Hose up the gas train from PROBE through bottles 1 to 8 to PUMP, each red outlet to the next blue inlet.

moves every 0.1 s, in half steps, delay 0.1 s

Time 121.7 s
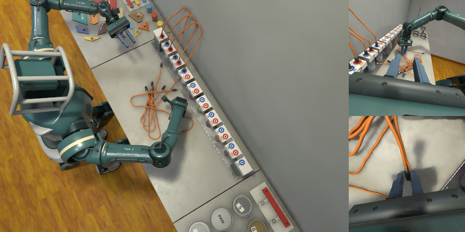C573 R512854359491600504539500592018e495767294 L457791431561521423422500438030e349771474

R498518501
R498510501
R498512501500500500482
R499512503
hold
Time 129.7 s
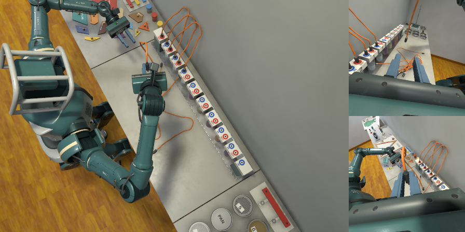C573 R482715365488550586599501513012e474733260 L457791431561521423422500438030e349771474

hold
hold
hold
hold
hold
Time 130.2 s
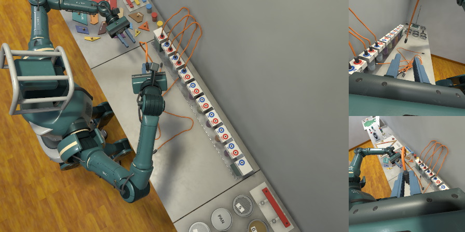C573 R482715365488550586599500513012e474733260 L457791431561521423422500438030e349771474

hold
hold
hold
hold
hold
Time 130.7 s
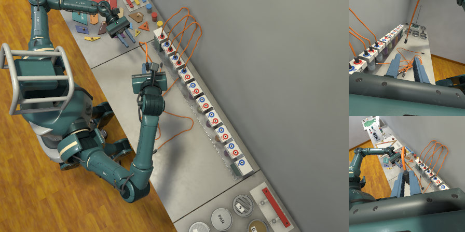C573 R482715365488550586599500513012e474733260 L457791431561521423422500438030e349771474

hold
hold
hold
hold
hold
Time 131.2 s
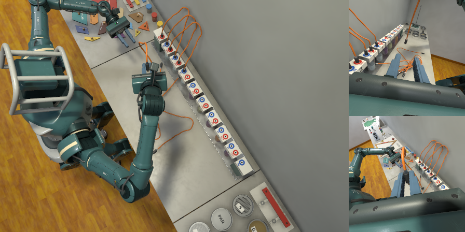C573 R482715365488550586599500513012e474733260 L457791431561521423422500438030e349771474

hold
hold
hold
hold
hold
hold
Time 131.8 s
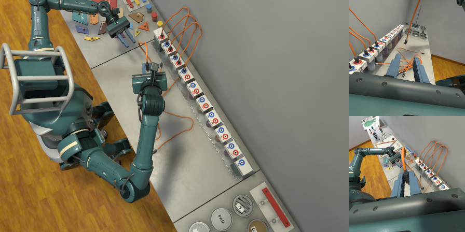C573 R482715365488550586599500513012e474733260 L457791431561521423422500438030e349771474

hold
L512508486497500495500
L525516468492502491500
L542528449490502487500
L554536435488500484500
L565542421487500482500e585548498
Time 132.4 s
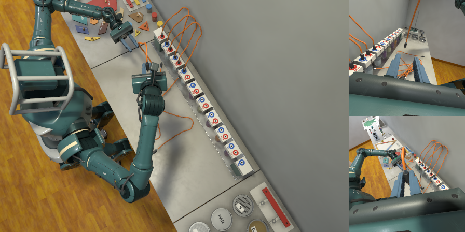C573 R482715365488550586599500513012e474733260 L464795422561511422421503439030e359776475

L572544414488500484500
L569538416492498486500
L561530423493498488500
L547518442
L532506460499500498500
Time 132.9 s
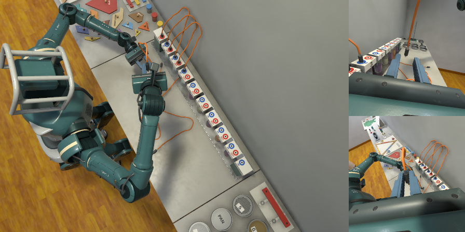C573 R483715365488550586599500513012e474733260 L483806399562496421422508438030e381792471

L516500481
hold
L500500500
hold
hold
L513506478492500495500
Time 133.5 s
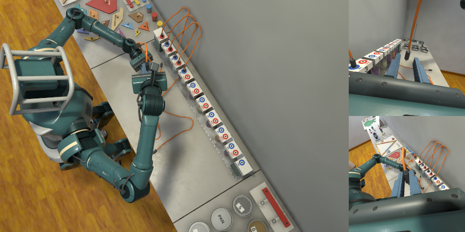C573 R482715365488550586599500513012e474733260 L485806396562496421422508438030e384793469

L526510458486500492500
L528508457487500494500e535544469
L524502467492500495500e530524477
L518500475
L513498483
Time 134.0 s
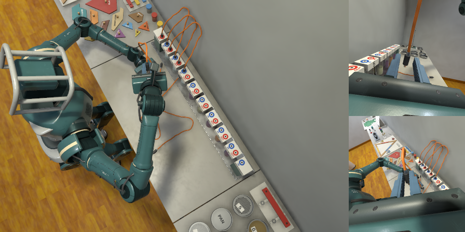C573 R482715365488550586599500513012e474733260 L491807386561486422422507438030e392803463

L508498490
L504498495
hold
hold
L500500500500500500470
hold
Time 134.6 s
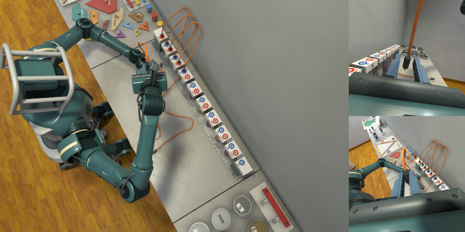C573 R482715365488550586599500513012e474733260 L493807385561486422422507438029e393803462

hold
hold
hold
hold
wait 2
R511516498503504501500 L504500502506496506500
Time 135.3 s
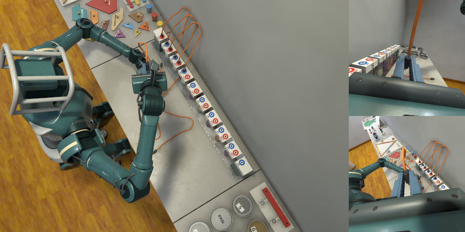C573 R482715365488550586599500513012e474733260 L493807385561486422422507438013e393803462

R522534498507508503500 L510500505513490513500
R534554498511512503500 L516498507519486519500
R544568499513514502500 L520498509522480524500
R549578501513514502500 L521498511522476529500
R552584501513514499500 L523498512522472529500
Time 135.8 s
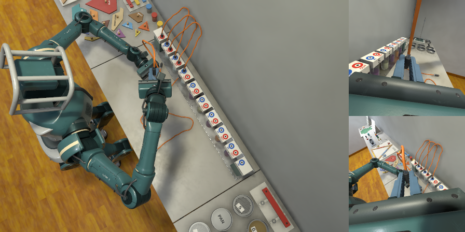C573 R491729365496542591600502504012e475744253 L496807387571508430430504429013e396787466

R559594502512516497500e496548470 L523496512520468530500
R562600502512514497500e494542475 L523496512518464529500
R565604503513514494500 L527498514514462524500e538428477
R569606505513514494500 L528498516511460519500e539458472
R570606507511516496500 L528496516507456512500e535486477
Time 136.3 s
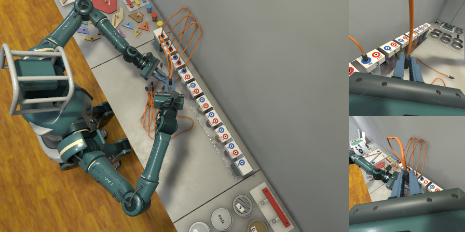C573 R508756366510530595600499490012e475758247 L503806391584538460456502410013e405766462

R570606504511518496500 L529496517503454505500e541512471
R570604504513522494500 L536498520500454496500e539532472
R572600503514528496500e510526505 L541500525498456485500e537546468
R569590503517532497500e518542517 L542500526497458476500
R569584503517538497500e523550526 L543504528499460471500
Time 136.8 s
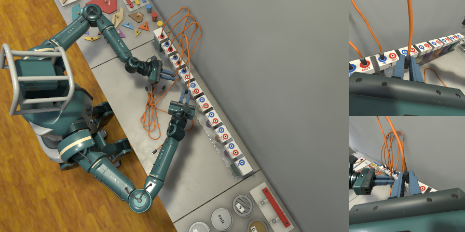C573 R529786367533516593594498466012e479768250 L514805397595532502501503400013e416774454

R569590505518542499500e528540539 L550514528499464468500e520536479
R566584512517542497500e535532554 L553524529500468465500e529570452
R559574516510542497500 L552528525503474470500
R546566519504538495500 L545536520504482479500
R531550516498528497500 L534530514503492486500
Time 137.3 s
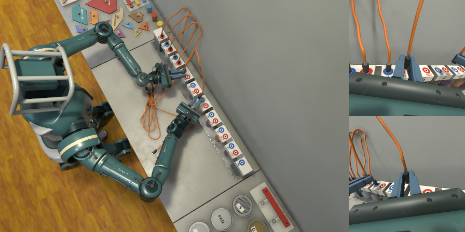C573 R546808371567504575575502433012e488777265 L528812404596505528528500404013e424791441

R517532513497516499500 L523524507503496493500
R508512509497508499500 L511512503
L503504501
R500498500
hold
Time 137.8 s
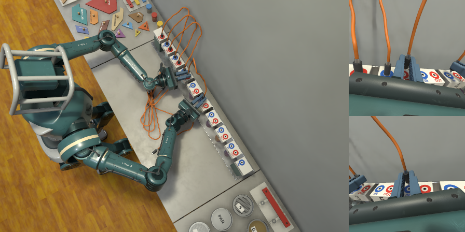C573 R549812372572505569569500427012e490779270 L531815405595502530530501404013e425793438

R500500500
hold
hold
R497506502 L501506502
R494510501 L501512502
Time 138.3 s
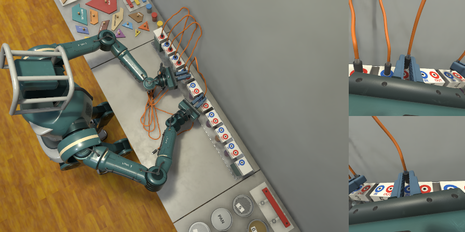C573 R548813372572505569569500428012e490779270 L531815406595502530530501404013e425793438

R496514500 L500514500
R498514501 L500514500
R501514502 L500516500
R500516500 L500516500
R500524500 L500522500500500500500
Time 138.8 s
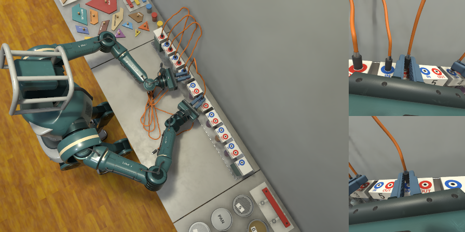C573 R548816372573504569569499427012e490781271 L531819406596501530530500404013e425795437

R501528502 L500528500
R501536502 L500534500
R501542502 L501540502
R501544502 L501544502
R501540502 L501540502
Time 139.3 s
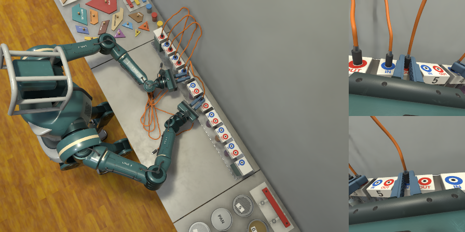C573 R548818372573501569569500427012e490784272 L531820405595498530530500405013e425798436

hold
R501538502 L503538501
R501528502e503492505 L503526501
R501516502 L501514502
R501506502 L501504502
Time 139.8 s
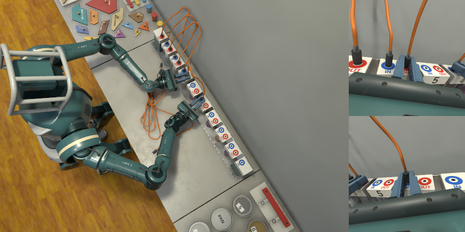C573 R548818372573502569569500427012e490783272 L531821405596500530530501404013e425797436

R501498502 L501496502
L500494500
hold
R498496501
hold
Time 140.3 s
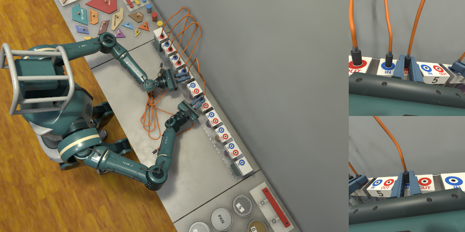C573 R548818372572505569569500428012e490781271 L531821406596502530530501404013e425796437

hold
R498512501 L500508500
R498522501 L500518500
R498514501 L500512500
R499504503498500504510 L500502500499500503511
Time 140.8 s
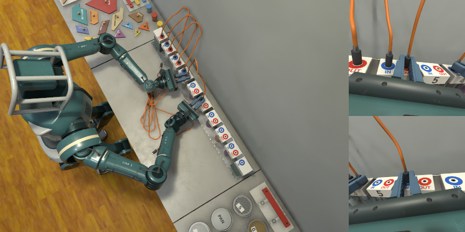C573 R548818372573504569569499427014e490782271 L531821405595500530530501405013e425797436

R499502503 L500500500
hold
hold
R500502496 L498502501
R487500487 L489500497498502501500
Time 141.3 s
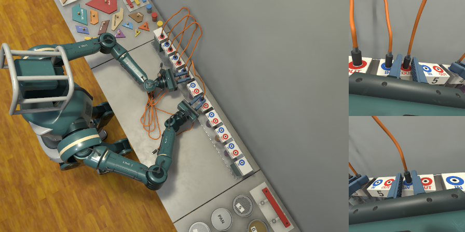C573 R548818373573505569569500427022e490782271 L531820406595501530530501405024e425797437

R473500474499502503500 L475498494499504503500
R455502457495508510500 L459494494499508503500e482486536
R444504443489512513500 L448492494499514505500
R439508438482516520500e479468454 L441488498500520507500
R442516439474520527505e484462465 L439484504500524507507
